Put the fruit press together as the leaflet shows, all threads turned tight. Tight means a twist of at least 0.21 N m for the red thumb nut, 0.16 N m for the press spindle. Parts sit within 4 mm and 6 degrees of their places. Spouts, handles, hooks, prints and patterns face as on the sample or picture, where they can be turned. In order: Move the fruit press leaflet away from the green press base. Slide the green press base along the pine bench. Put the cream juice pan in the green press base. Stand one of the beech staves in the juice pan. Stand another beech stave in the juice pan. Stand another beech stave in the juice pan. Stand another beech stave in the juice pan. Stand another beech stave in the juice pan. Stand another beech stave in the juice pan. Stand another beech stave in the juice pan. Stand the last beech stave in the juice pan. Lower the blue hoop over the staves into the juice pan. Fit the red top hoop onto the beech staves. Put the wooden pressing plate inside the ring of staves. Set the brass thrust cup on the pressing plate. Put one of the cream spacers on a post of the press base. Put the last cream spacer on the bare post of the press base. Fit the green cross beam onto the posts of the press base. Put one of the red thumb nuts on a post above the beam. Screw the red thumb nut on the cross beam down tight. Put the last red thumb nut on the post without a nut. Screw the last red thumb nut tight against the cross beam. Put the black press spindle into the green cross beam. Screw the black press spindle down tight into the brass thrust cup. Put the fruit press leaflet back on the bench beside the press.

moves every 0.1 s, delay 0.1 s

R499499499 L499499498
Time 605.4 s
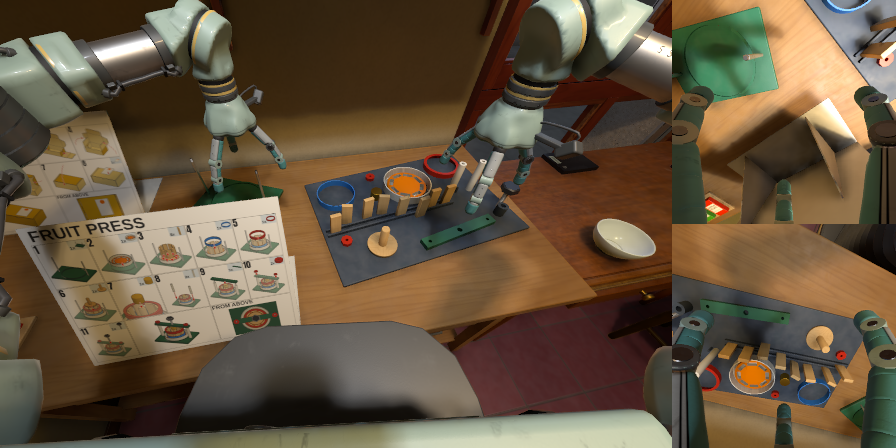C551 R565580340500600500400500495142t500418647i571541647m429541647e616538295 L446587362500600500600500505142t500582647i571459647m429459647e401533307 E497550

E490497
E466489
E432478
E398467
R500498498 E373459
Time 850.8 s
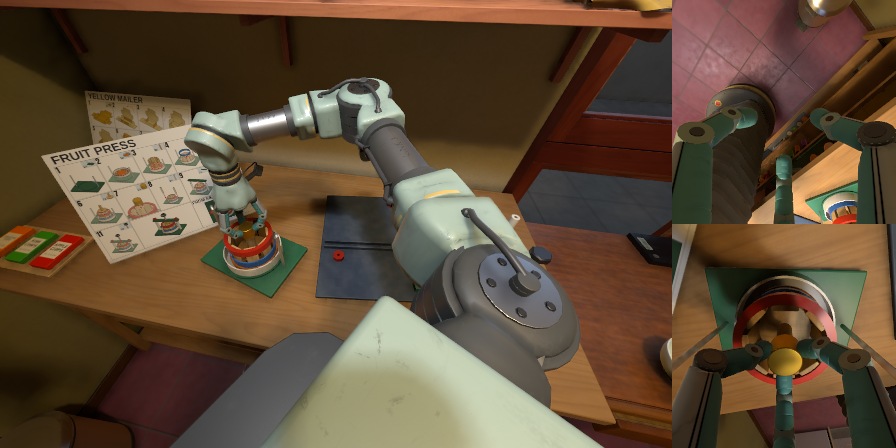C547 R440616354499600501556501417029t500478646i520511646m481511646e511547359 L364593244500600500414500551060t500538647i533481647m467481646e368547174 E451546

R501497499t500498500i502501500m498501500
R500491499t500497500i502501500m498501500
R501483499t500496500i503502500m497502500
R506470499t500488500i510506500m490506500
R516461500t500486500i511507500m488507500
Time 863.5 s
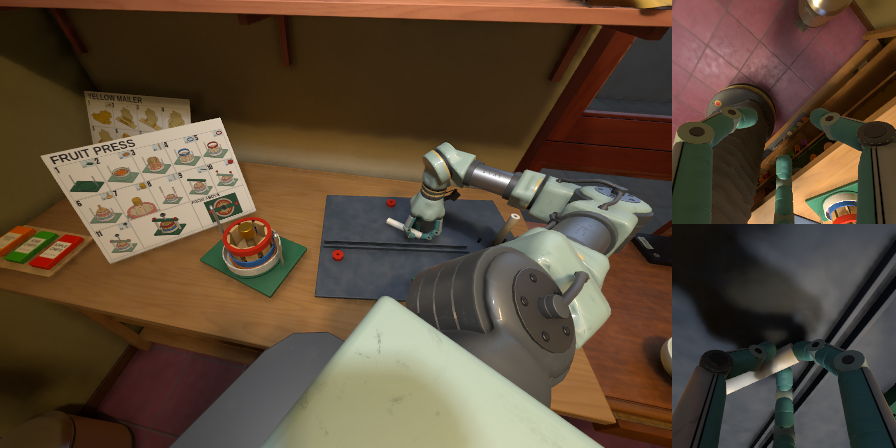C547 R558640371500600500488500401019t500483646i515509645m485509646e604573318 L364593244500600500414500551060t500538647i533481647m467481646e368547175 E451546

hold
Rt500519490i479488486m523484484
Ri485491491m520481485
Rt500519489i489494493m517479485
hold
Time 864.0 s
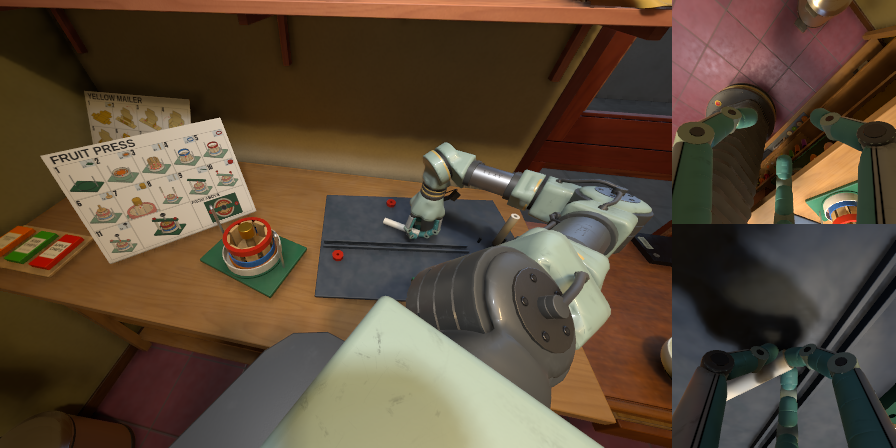C547 R558640371500600500488500401010t500485645i508504642m490512644e604573318 L364593244500600500414500551060t500538647i533481647m467481646e368547175 E451546

Rm516477485
hold
R500494499m516476484
R500487499i489495493m516475484
R500477499
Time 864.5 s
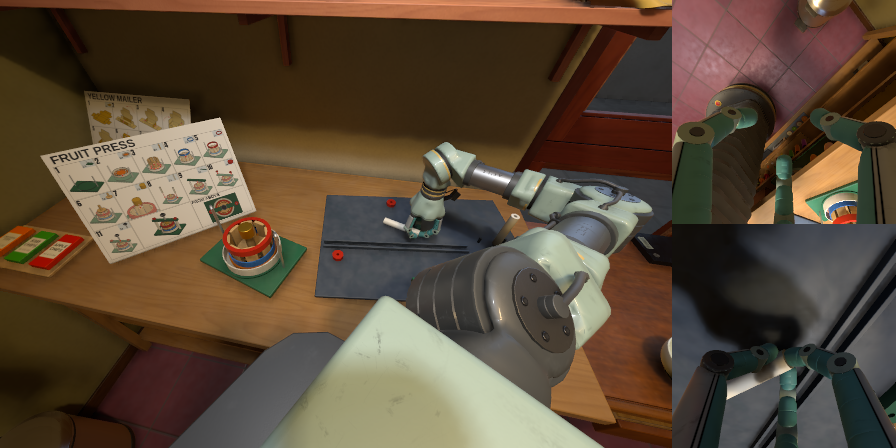C547 R558640371500600500488500401010t500484645i507504642m489511644e604573318 L364593244500600500414500551060t500538647i533481647m467481646e368547175 E451546

R501467499500499499500i490496494m515475484
R499458498500500500500i491497495m515475484
R496453497498502501500e499488505
R489456495495506503500t500517491i495499498m512475487
R480464492490511506500t500515492i498501500m509477489
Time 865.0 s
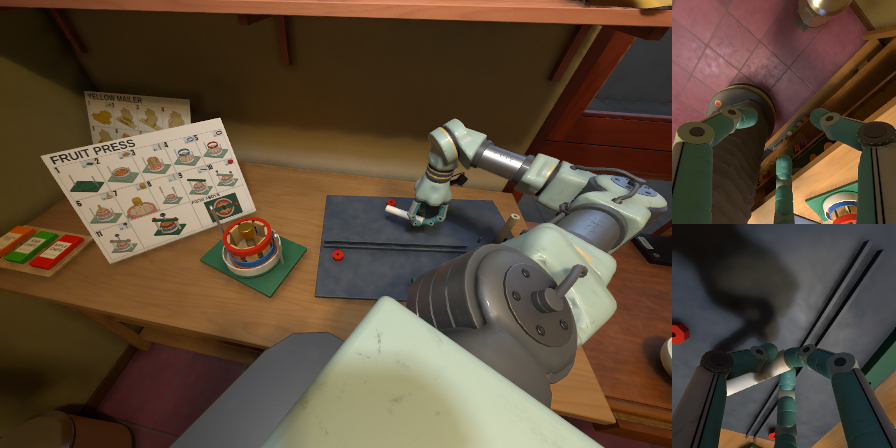C547 R557625371499600499487499401010t500484645i507504642m489510645e605569319 L364593244500600500414500551060t500538647i533481647m467481646e368547175 E451546

R473476489486515507500t500517491i496500499m512476487
R470486488484517508500t499517491i500502501m511479489
R471491488484517507500i501501501
R472493488484516507500t499517491
R472492488483516506500t499514493i504502502m509482491
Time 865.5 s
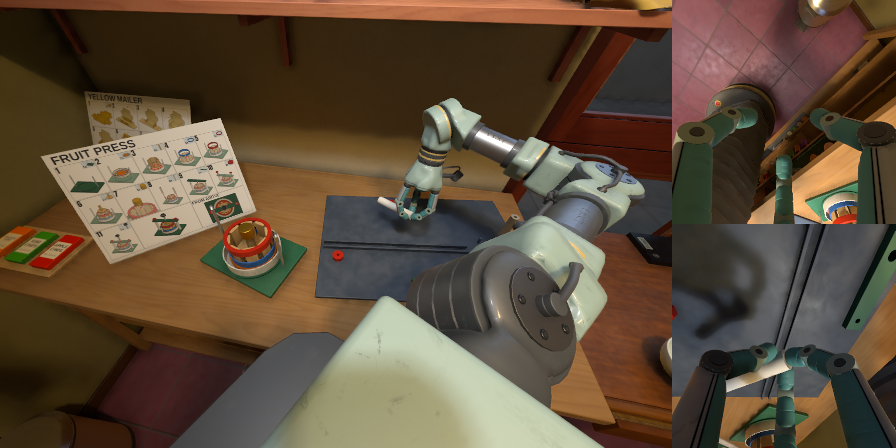C547 R546617366488597481467478408012t500483646i507505643m487510645e601567325 L364593244500600500414500551060t500538647i533481647m467481646e368547175 E451546

R472492488483516505500t499512494i505503502m507486493e487502515
R472492488483516505500i497498497m507488494e487501515
R471492488483515504500e488499514
R472492488482514504500t500511495
R472492488481514503500i501500501m507486494
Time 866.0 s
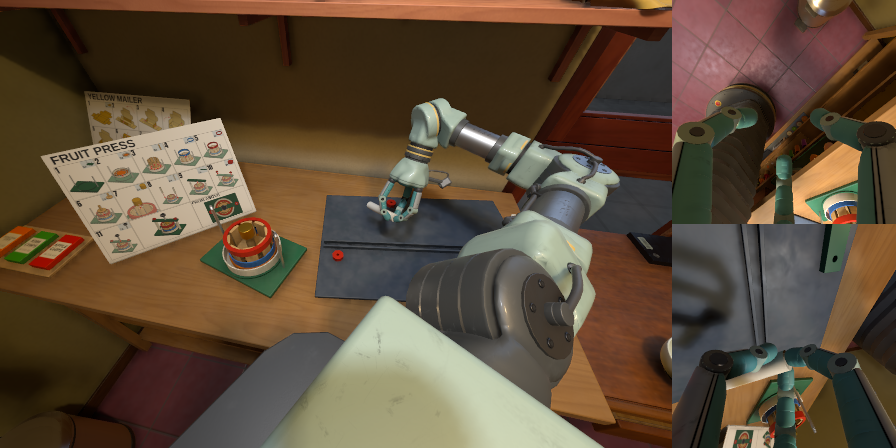C547 R533614361474589462450454427012t500484645i507505642m487510646e596566331 L364593244500600500414500551060t500538647i533481647m467481646e368547175 E451546

R472492488481514502500t499513494i499499500m509484493e488487514
R472492488481514502500t499515492i496497497m512483490e488484514
R472492488481513501500t499517491i492495495m514481489e487481515
R472493487480513501500t499515492i496498497m511483490
R471493488480512500500t499516492i496497498m512482490
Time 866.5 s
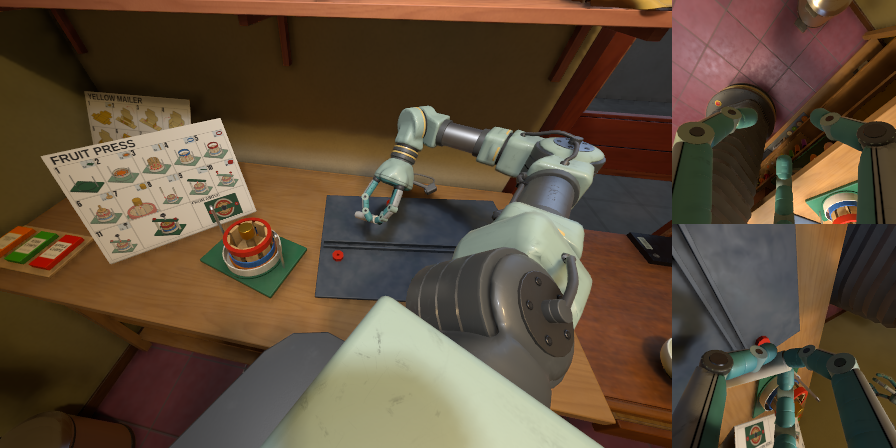C547 R521611356463575445439435454011t500484645i506504642m487510646e591562336 L364593244500600500414500551060t500538647i533481647m467481646e368547175 E451546

R471493487480511500500t499517491i495497496m513481488
R472493488480510499500t499516492i496498498m512481490
R472494487479510499500
R472495488479510499500
R471497487478509498500e478495516 Le499500502
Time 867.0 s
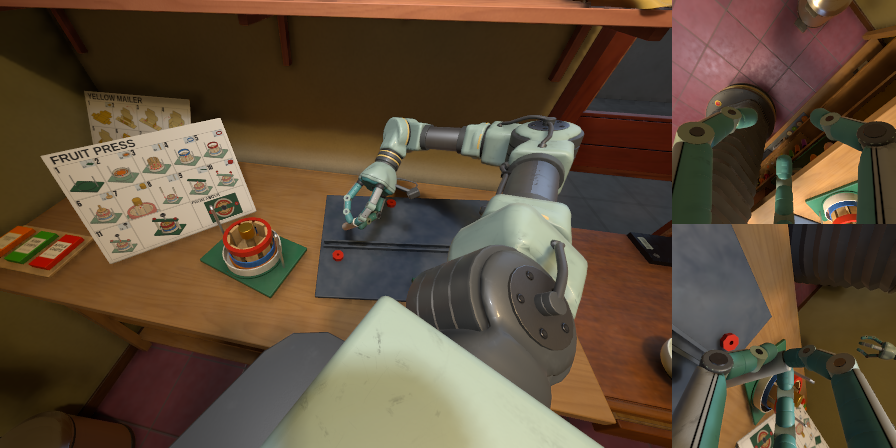C547 R509608351454556431433427485011t500483646i506504642m486510646e585557342 L364593244500600500414500551060t500538647i533481647m467481646e368547175 E451546

R471497487478508498500t499518490i494496496m514479487e476499516 Le499500502
R471499487478507497500t499516491i497498497m512481489
R471499488478507497500t499518490i494496496m514479487
R471500487478506497500t499517491i496498497m513480489
R472500487478505497500t499516492i497498498m512481490
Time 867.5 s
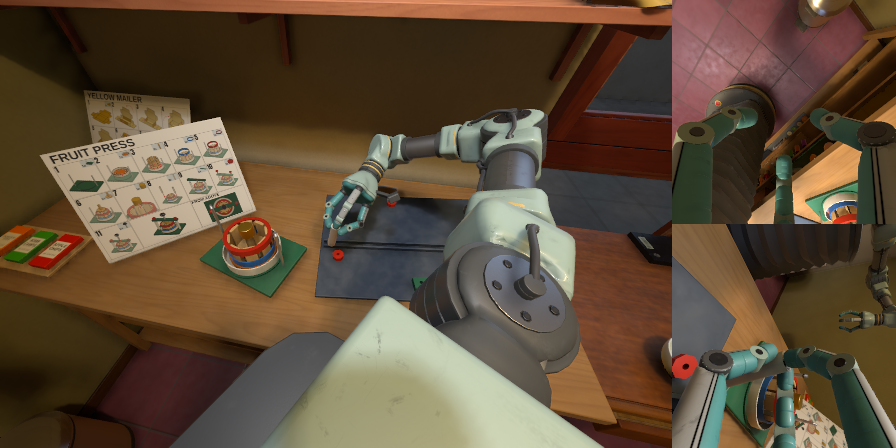C547 R496607346448534422431430516011t500484645i506504641m486509646e575555349 L364592244500600500414500551060t500538647i533481647m467481646e368547175 E451546

R472500487477504497500e472512513 Le499500502
R472500487477504497500m512481489e471514513
R471499486477503496500
R474502487479502496500t499517491i496497497m514480488
R478505489483501497500t499516491i497498498m512481489
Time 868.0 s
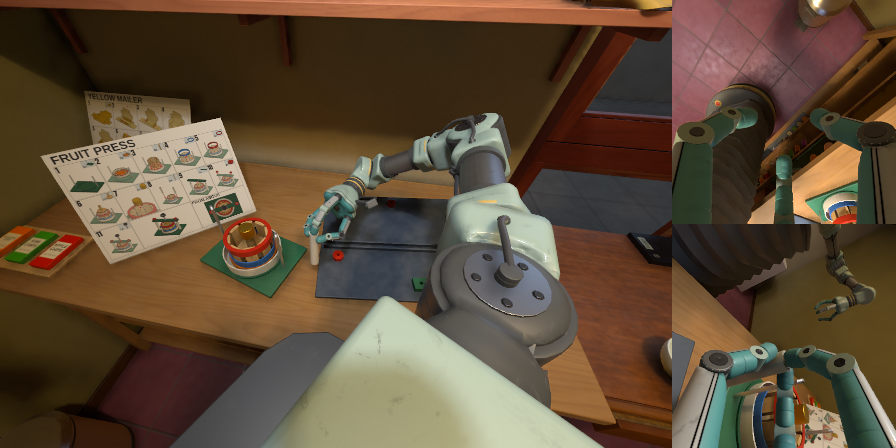C547 R484607341444509418429444542011t500484645i506504642m486509646e564560354 L364593244500600500414500551060t500538647i533481647m467481646e368547175 E451546

R485514493488501498500t499516491
R493523496495501499500t499516491
R499528498
R502526499
R502519499
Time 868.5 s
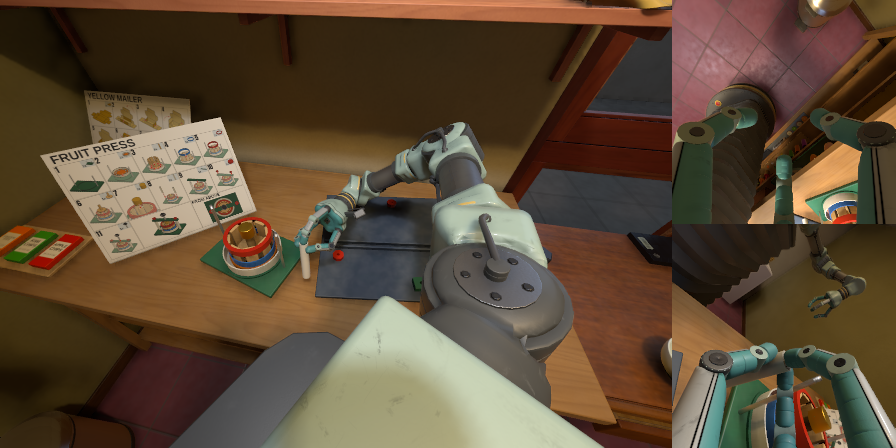C547 R479615339443500418428451549011t500484645i506504642m486509646e555566357 L364593244500600500414500551060t500538647i533481647m467481646e368547175 E451546

R501510499
hold
hold
hold
R500498498501500500500
R500499497503500500500
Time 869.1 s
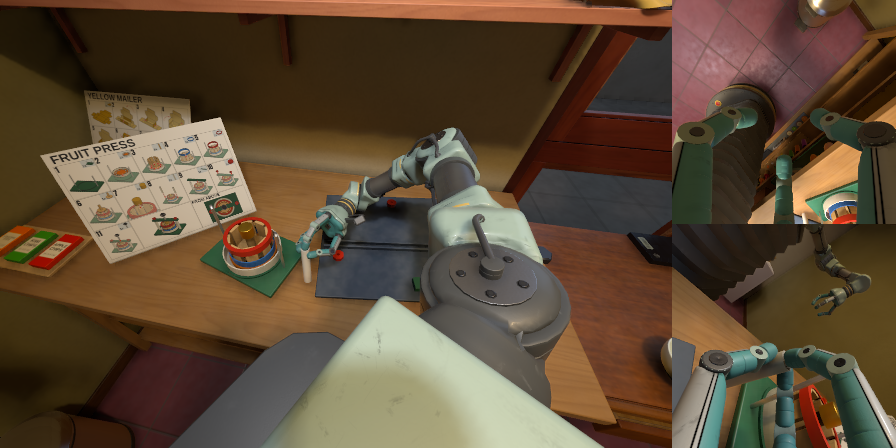C547 R479619339443500418428451549011t500484645i506504642m486509646e553569357 L364593244500600500414500551060t500538647i533481647m467481646e368547175 E451546

R500500495505500500500
R500500494506500500500
R501501493506500500500
R501500493507500500500
R500501493507499500500
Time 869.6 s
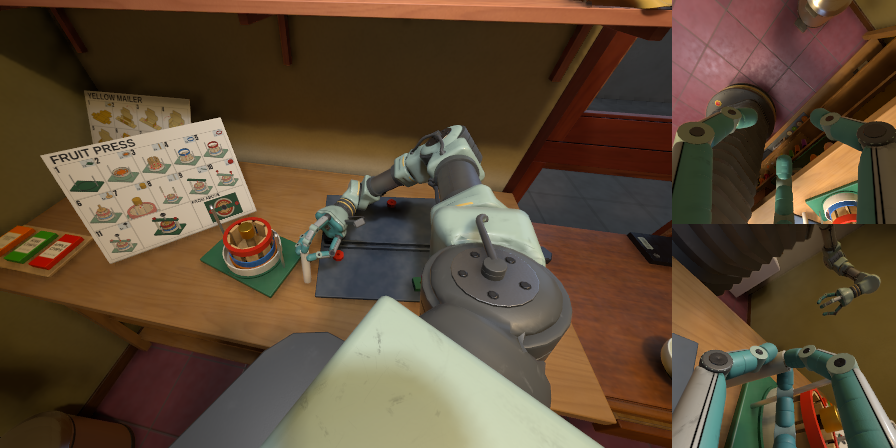C547 R479620337443506418428448546011t500484645i506504642m486509646e554567357 L364593244500600500414500551060t500538647i533481647m467481646e368547175 E451546

R500502494506499499500t499517491i496496497m514480488
R500504496504500499500t499519490i493495495m516479486
R501499499500500500500t499521488i491493493m518478484
R501498500500500500500t499521488i489492492m519477483
Rt499519489m519476483
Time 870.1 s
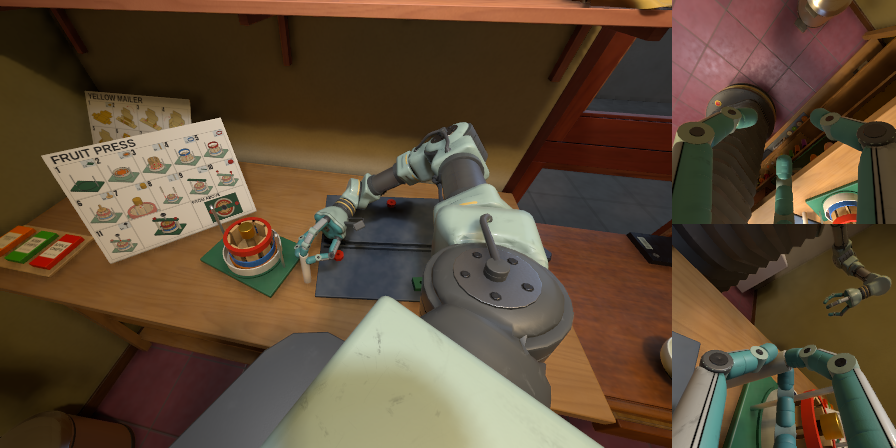C547 R479620336444510418428446543011t500484645i506505642m487510645e556566357 L364593244500600500414500551060t500538647i533481647m467481646e368547175 E451546

Rt499519489i490493493
hold
Rt499520489m518477484
R501499498501500500500t499514493i493495495m514483489
R501499498502500500500t500504498i498499499m504495498
Rt500499500i501500500m499500500
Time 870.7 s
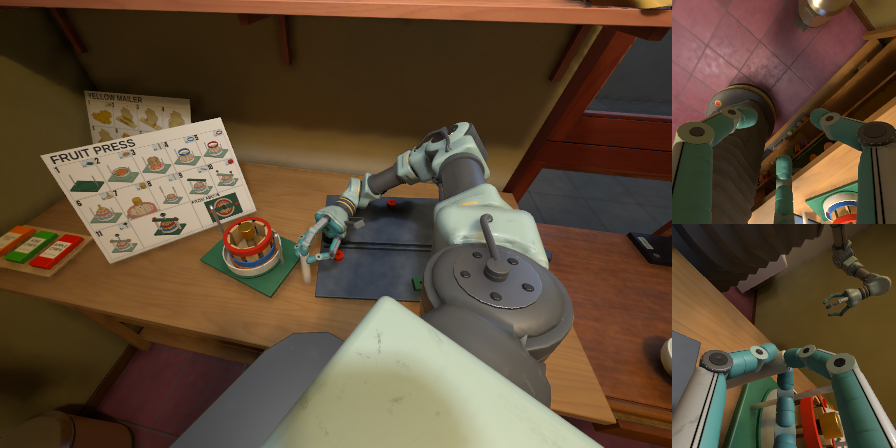C547 R479620336444511418427446542011t500484645i506504642m487510645e556565356 L364593244500600500414500551060t500538647i533481647m467481646e368547175 E451546

Rt500498500i502501500m498501500
Rt500497500i503502500m497501500
Rt500496500i505503501m496501500
Rt500485500i517509503m486506500
Rt500487501i518510504
Ri515508503m490504501
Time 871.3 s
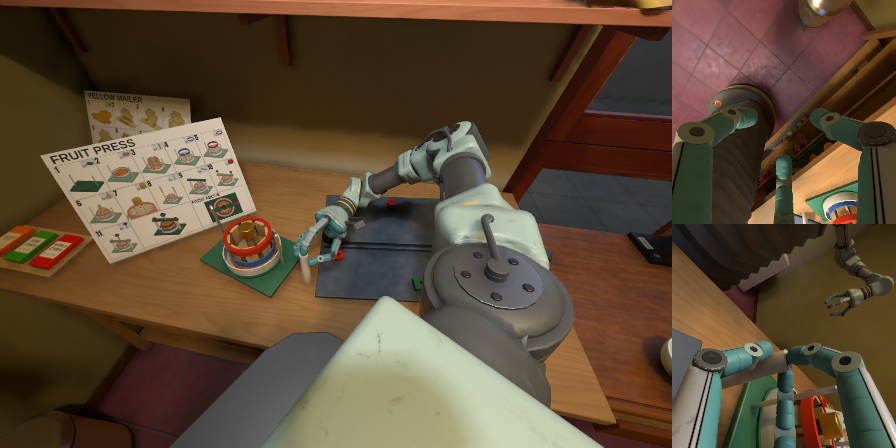C547 R479620335444512418427445542025t500476646i513508643m481513646e557565356 L364593244500600500414500551060t500538647i533481647m467481646e368547175 E451546

Ri509505502
hold
hold
R501498500
R503494503
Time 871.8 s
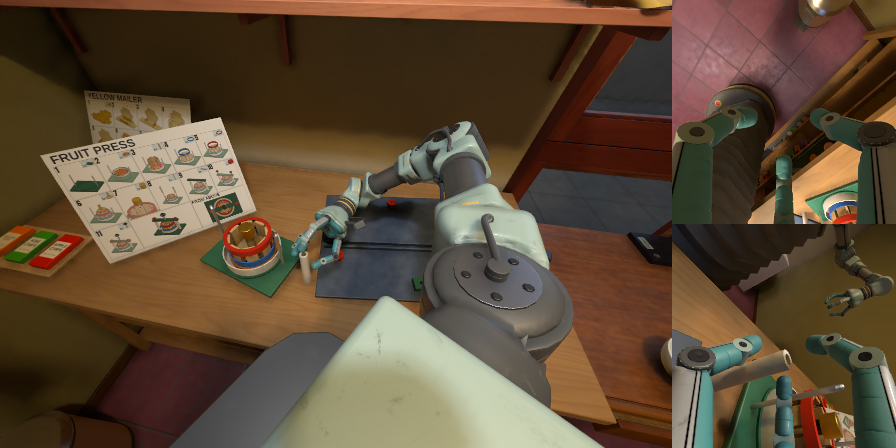C547 R479620335444512418427445542050t500467647i528517646m471517647e557565356 L364593244500600500414500551060t500538647i533481647m467481646e368547175 E451546

R506490508
R510485513
R511480514499500500500
R506470509496500501500
R498463501492501501500
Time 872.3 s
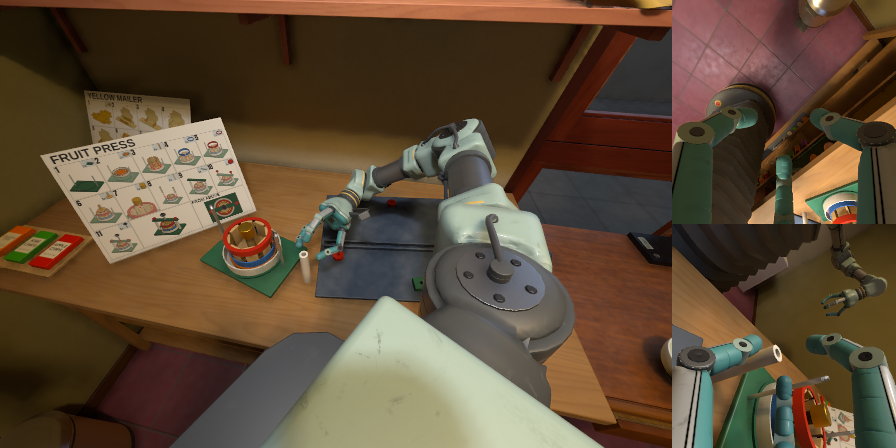C547 R482615340444511418427445542050t500467647i528517646m471517647e559563356 L364593244500600500414500551060t500538647i533481647m467481646e368547175 E451546

R490460493489501501500
R489464490490500501500
R500476496500500502500
R514488503511499503500
R526496509519499503500
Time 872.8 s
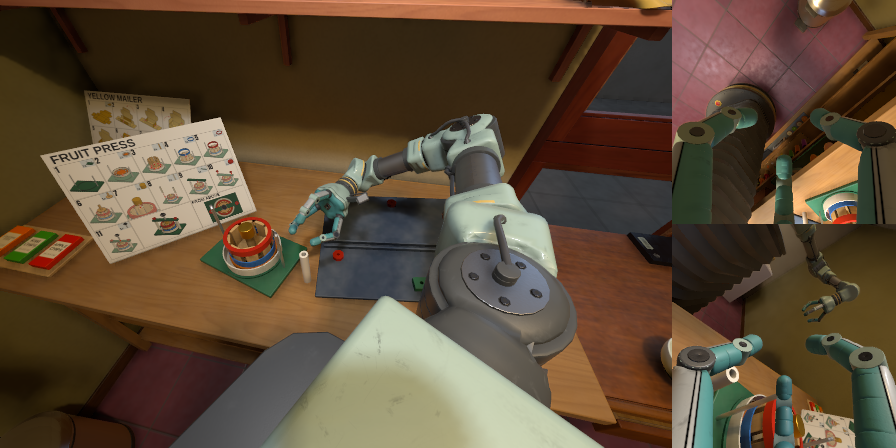C547 R480601339444503418429448547050t500467647i528517646m471517647e562561355 L364593244500600500414500551060t500538647i533481647m467481646e368547175 E451546

R530498510523498504500
R531497511523498504500
R530497510524497504500
R530497511523496503500
R529496510523495503500
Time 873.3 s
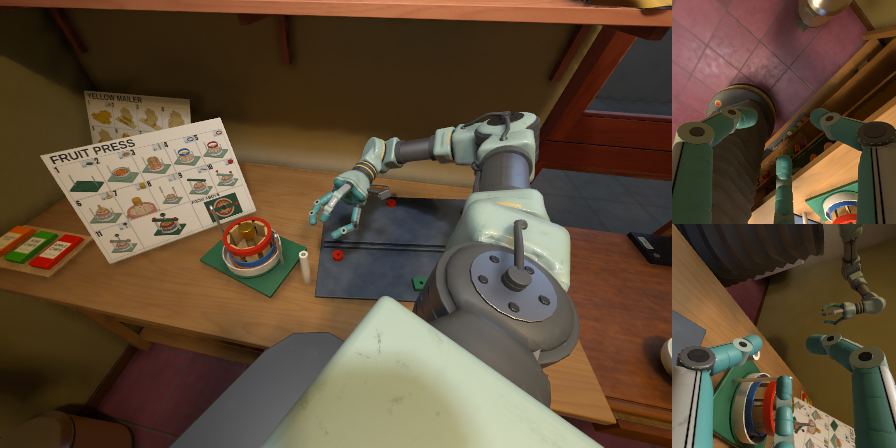C547 R492601344445527421431432525050t500467647i529517646m471517647e574557350 L364592244500600500414500551060t500538647i533481647m467481646e368547175 E451546

R527496509522494501500
R524496507522494499500
R519496506523494496500
R515496504523495494500
R511496503522496492500
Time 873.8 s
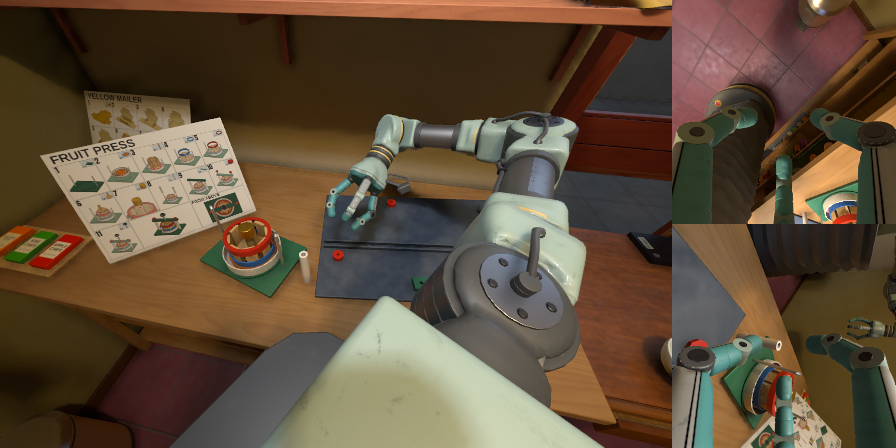C547 R503601348451552430430429496050t500467647i529517646m471517647e583556344 L364593244500600500414500551060t500538647i533481647m467481646e368547175 E451546

R507497501521498490500
R504497499521499488500
R501497498521499487500
R500497497520500486500
R499497497519500486500
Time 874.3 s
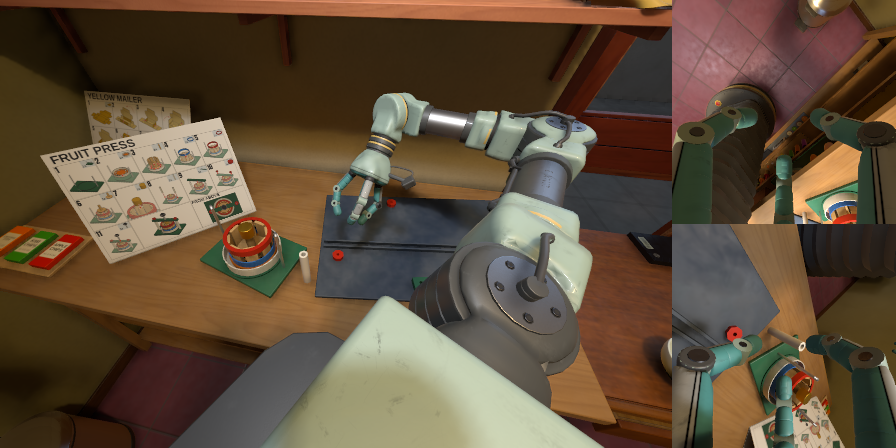C547 R506601349464578449420446474050t500467647i529517646m471517647e587555341 L364593244500600500414500551060t500538647i533481647m467481646e368547175 E451546

R498497497519500486500
R498497497520500487500
R498497497520500487500
R499497496520500487500
R499498496519500486500
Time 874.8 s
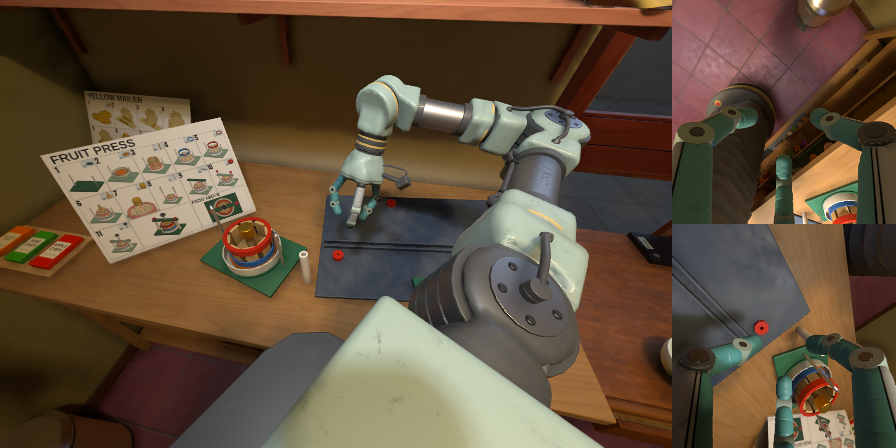C547 R505601349481595474412472462050t500467647i529517646m471517647e584554343 L364593244500600500414500551060t500538647i533481647m467481646e368547175 E451546

R499498496519500487500
R499498497517500488500
R499498497515500490500e481490511
R500498498510500493500
hold
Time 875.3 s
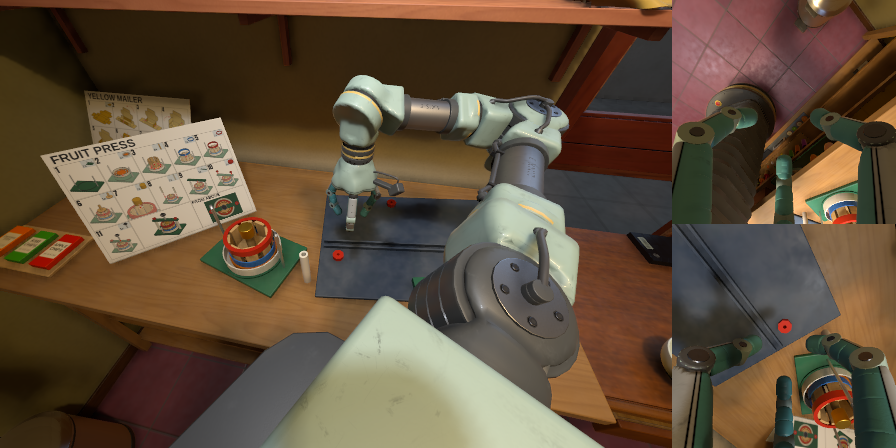C547 R505601349498600499409498458050t500467647i529517646m471517647e577551348 L364593244500600500414500551060t500538647i533481647m467481646e368547175 E451546

R501499499
hold
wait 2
R500498499t500499500i501500500m499500500
R500492498t500493500i506503500m494503500
R498484497500499500500
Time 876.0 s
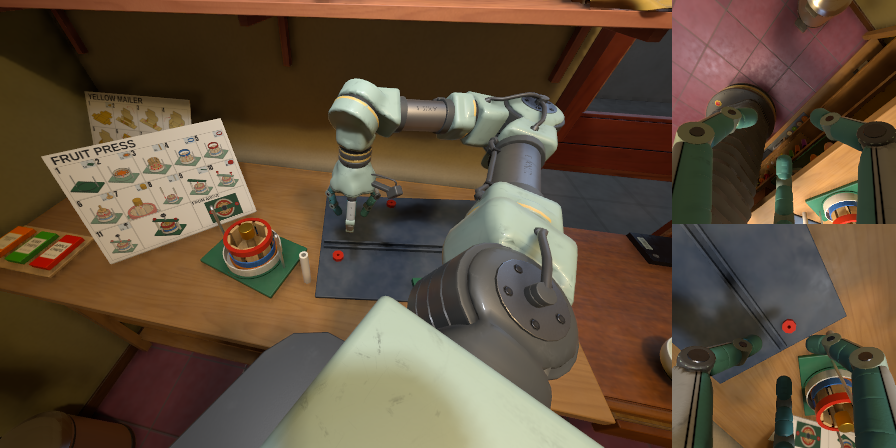C547 R506602349500600502409501458051t500467647i529517646m471517647e576550349 L364593244500600500414500551060t500538647i533481647m467481646e368548175 E451546

R492475494500494500500t500495500
R483471489499489500500
R473477483499482500500e468481514
R465487479499477500500e461480516
R462500478499474500500e457482515
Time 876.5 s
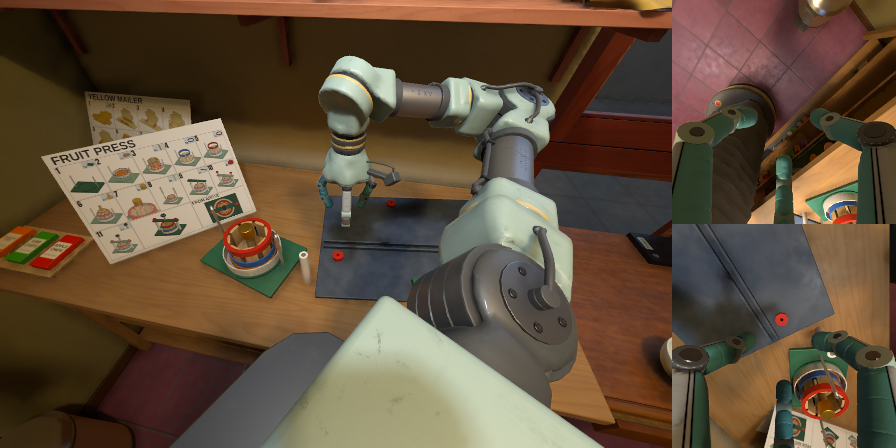C547 R501593346500600501414501449064t500460647i534520646m465520647e570546351 L364593244500600500414500551060t500538647i533481647m467481646e368547175 E451546

R461510479499474500500
R462519480499475500500
R463525481499476500500
R469532484499479501500
R476537488500484501500
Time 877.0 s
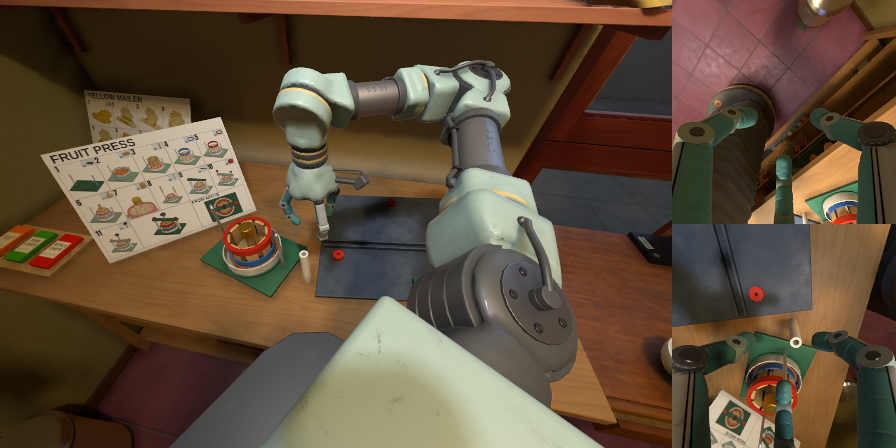C547 R485597338501600500438501421064t500460647i534520646m465520647e552540357 L364592244500600500414500551060t500538647i533481647m467481646e368547175 E451546

R487534492500491501500
R494527496
R499515498
R501507499
hold
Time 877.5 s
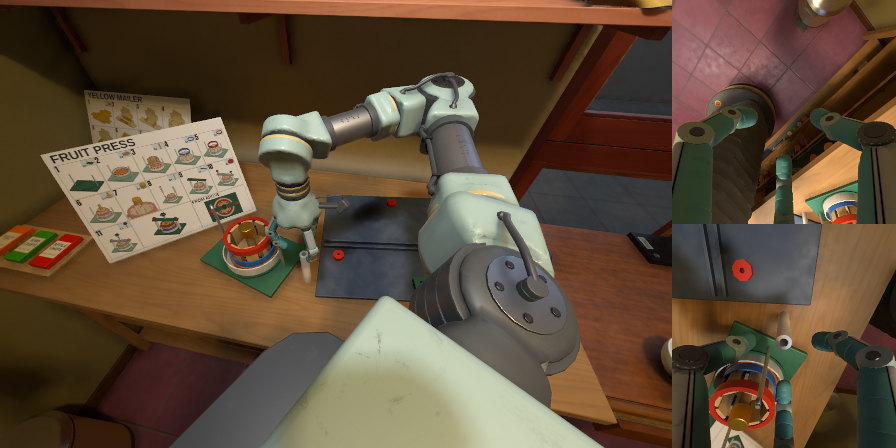C547 R478610335500600500450500413064t500460647i534520646m465520647e544545360 L364592244500600500414500551060t500538647i533481647m467481646e368547175 E451546

hold
hold
R501504500500499500500t500504500i497498500m504498500
R502511500t500512500i490494500m511494500
R503520500t500512500i490494500
R503527500t500512500i490494500m511494500
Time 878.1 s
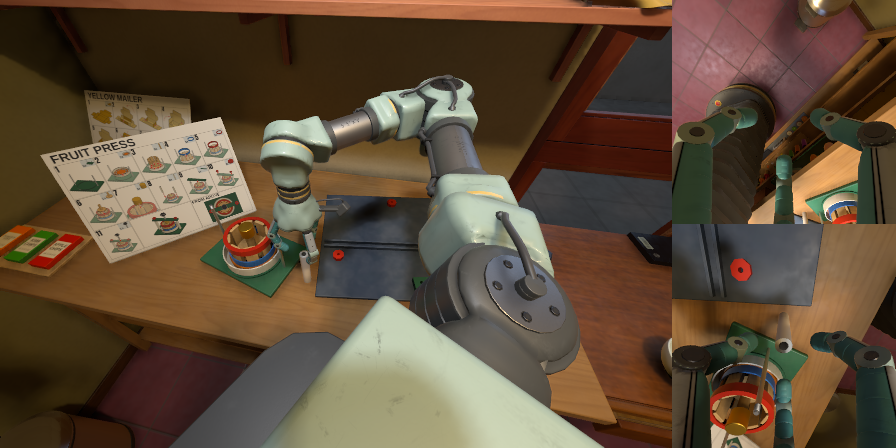C547 R478612335500600500451500413056t500464647i532518647m469518647e544547360 L364592244500600500414500551060t500538647i533481647m467481646e368547175 E451546

R502530499t500512500i490494500m511494500
R501530499t500512500i490494500m511493500
R501526499t500505500m505497499
R500521499t500506498i492496497m509495496
R501512500t500503500i497499500m504498500
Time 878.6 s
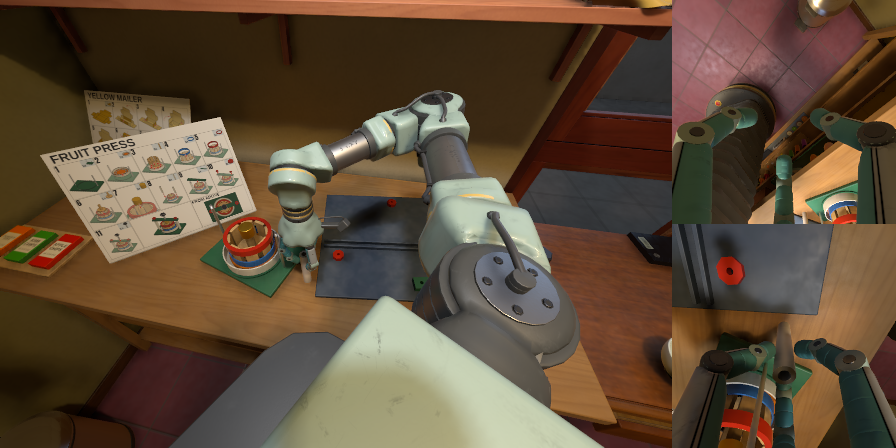C547 R479624335500600500451500413021t500482647i517509647m484509647e543553360 L364592244500600500414500551060t500538647i533481647m467481646e368547175 E451546

R501505499t500506498i494497497m507496497
Rt500513494i485491491m515491491
R501500499t500519488i476485483m524485482
Rt500520489
Rt500519489
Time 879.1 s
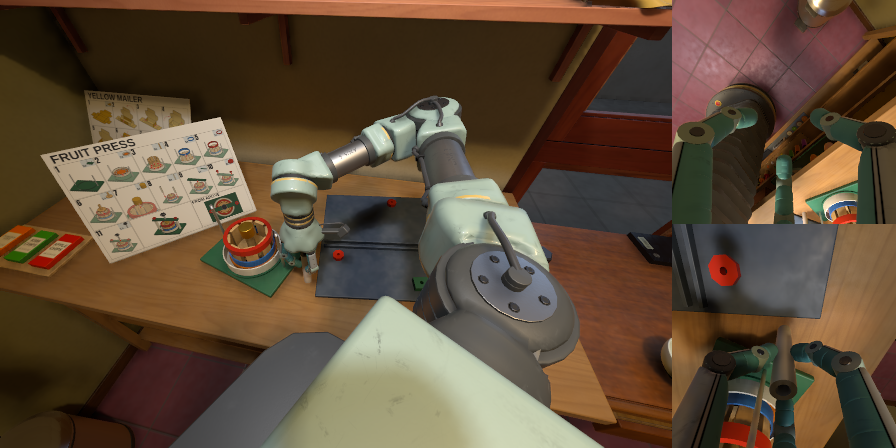C547 R479628335500600500451500413014t500485646i513508645m488508645e543555360 L364592244500600500414500551060t500538647i533481647m467481646e368547175 E451546

hold
hold
Rm522485484
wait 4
R501492500e498493500 Le500499502
R501484500
R501472499
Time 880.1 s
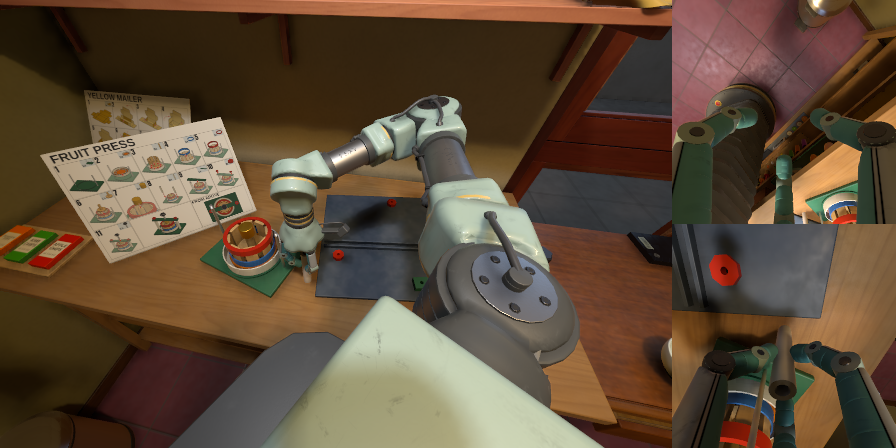C547 R479627335500600500451500413013t500485646i513508645m488508645e543554360 L364592244500600500414500551060t500538647i533481647m467481646e368547175 E451546

R501461498
R498447500
R495436503i479485485m521484484
R488431509500501500500
R481433513500502500500
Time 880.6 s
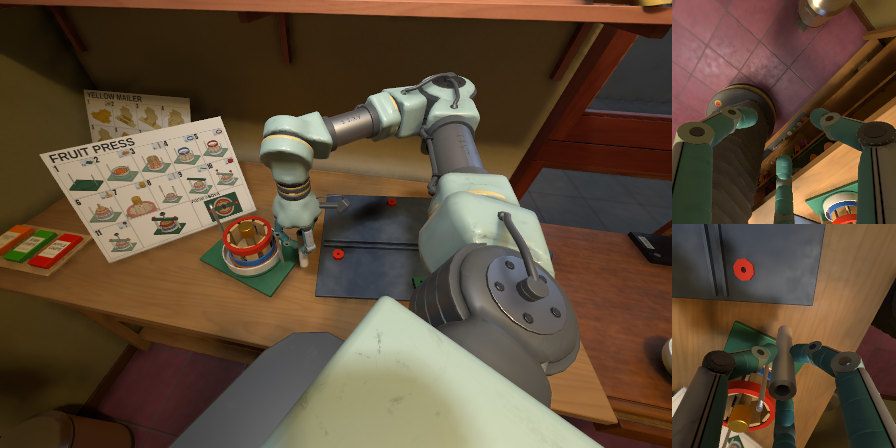C547 R478607336500600500451500413013t500485646i513508645m488508645e544545360 L364592244500600500414500551060t500538647i533481647m467481646e368546175 E451546

R477441516500503500500
R474448518500503500500e476469497
R466454521500504500500
R455458525500505500500
R443467528500507500500
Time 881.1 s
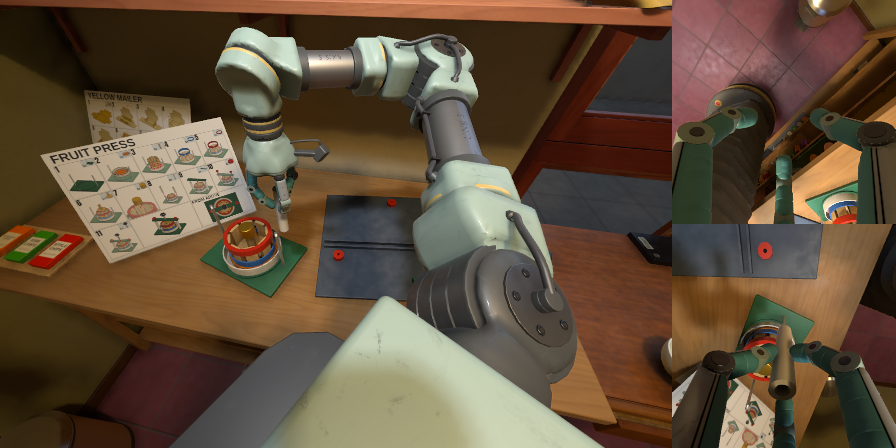C547 R466584344500600500447499415013t500485646i513508645m488507645e537533358 L364592244500600500414500551060t500538647i533481647m467481646e368547175 E451546

R434476530501508500500
R429485531501508500500
R428492530501508500500
R430498529501508500500
R434505528501507501500
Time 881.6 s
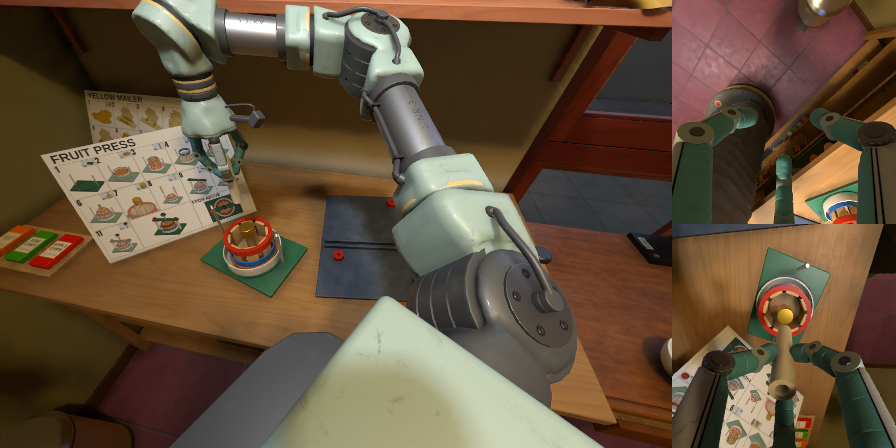C547 R438576356501600499438500421013t500485646i513508645m488507645e512525355 L364593244500600500414500551060t500538647i533481647m467481646e368547175 E451546

R445516525501506501500
R457525521501505501500
R474529514
R488525507
R498515502
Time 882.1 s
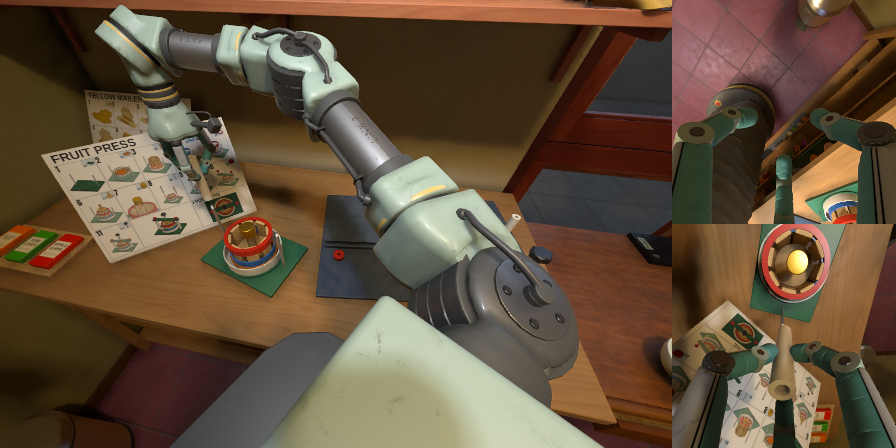C547 R418584365501600499432500426013t500485646i513508645m488507645e487530347 L364593244500600500414500551060t500538647i533481647m467481646e369547174 E451546

R501506500
hold
hold
Rt500520489i480484486m521483484
hold
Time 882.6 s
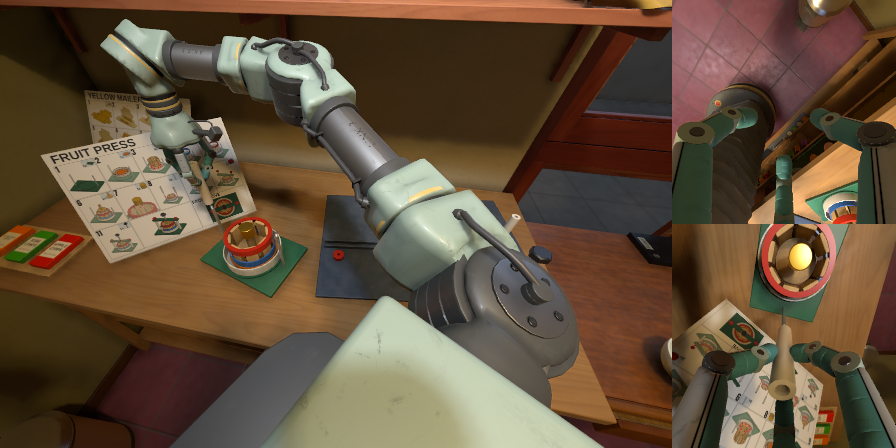C547 R417587366500600500432500426013t500485646i513508645m488507645e486532347 L364593244500600500414500551060t500538647i533481647m467481646e369547174 E451546

hold
R503499500
R504500500
hold
hold
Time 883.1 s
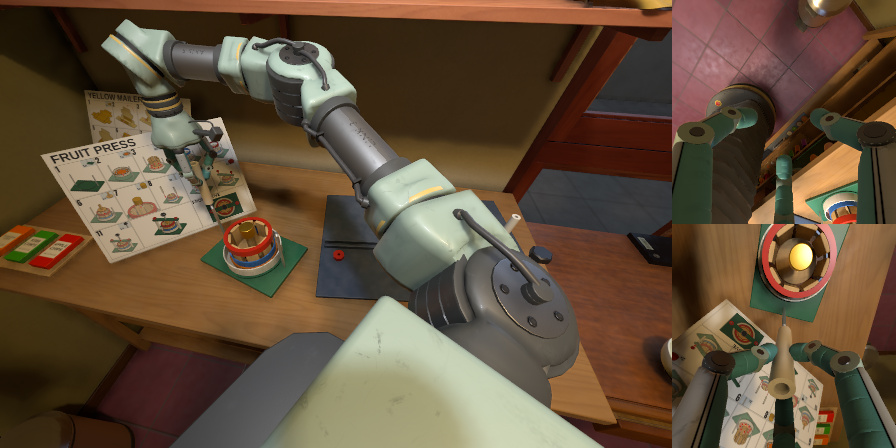C547 R417587366500600500432500426013t500484646i513507645m488507645e486532347 L364593244500600500414500551060t500538647i533481647m467481646e369547174 E451546

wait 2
R501500499501500499500
R500502498501500497500
R500504498501500496500
R500505498
R501506499501501498500
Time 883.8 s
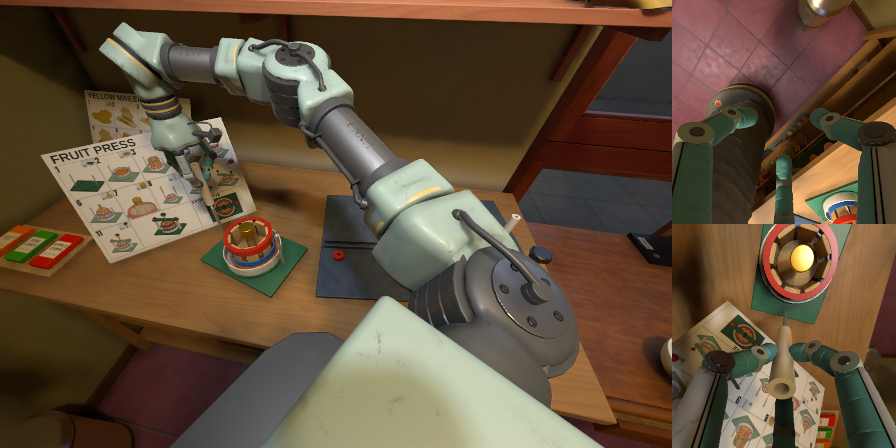C547 R417588366503600501432502426013t500484646i513507645m488507645e484532346 L364593244500600500414500551060t500538647i533481647m467481646e369547174 E451546

R502506499
R502506499
R502506499t500521488m520483485
R502506499
R502506499
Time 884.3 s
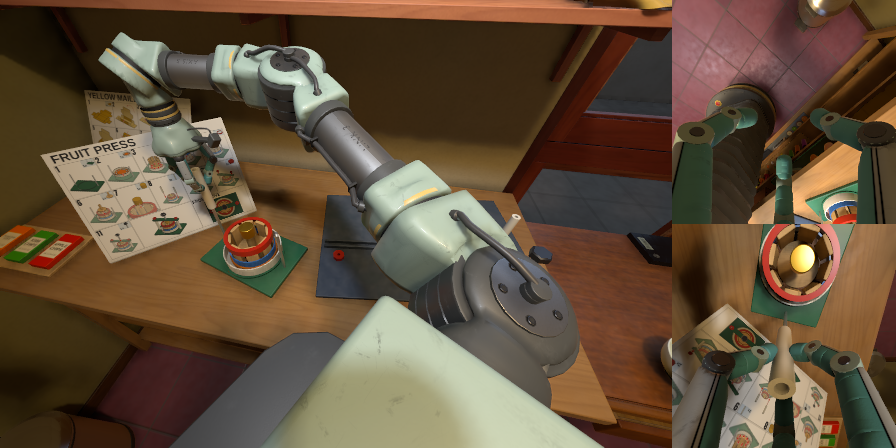C547 R417591366504600502432504427013t500484646i513507645m488507645e483534346 L364593244500600500414500551060t500538647i533481647m467481646e369547174 E451546

R502505499
R502505500
R502505500
R502497500
hold
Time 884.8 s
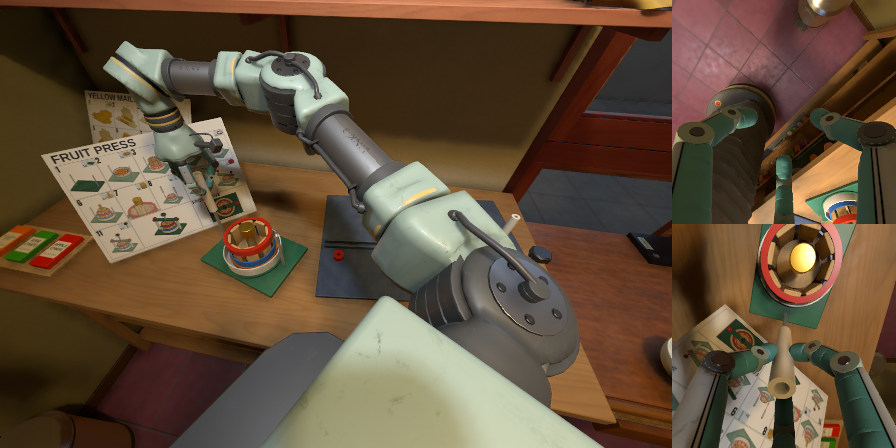C547 R417594366505600502432504427013t500484646i513507645m488507645e483535347 L364593244500600500414500551060t500538647i533481647m467481646e369547175 E451546

R502493499
hold
hold
hold
hold
R503501501
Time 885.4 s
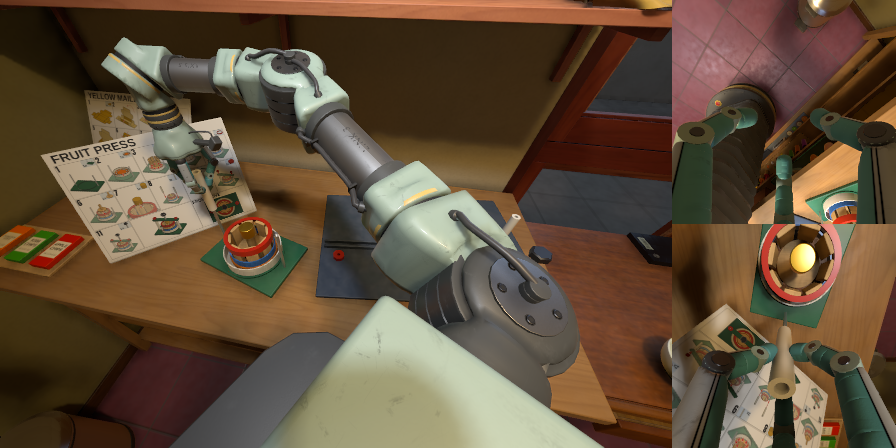C547 R417592366504600502432504427013t500484646i513507645m488507645e483535346 L364593244500600500414500551060t500538647i533481647m467481646e369547174 E451546

R503502501
R502502501
R501501500
R500500499i480486486m519483485
R500501499
